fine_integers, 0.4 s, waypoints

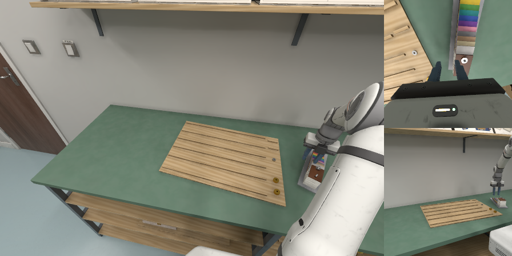R 576 -260 113, 0 0 -100, -33 -95 0, 34. Base. Camera 6 167 698, 75 15 -65, 19 -98 0
57598,-26013,11270,-30961,5194,-52,3372,0,0,0

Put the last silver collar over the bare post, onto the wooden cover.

62638,-15279,5310,-31351,316,-5,3372,-3,-1,-1
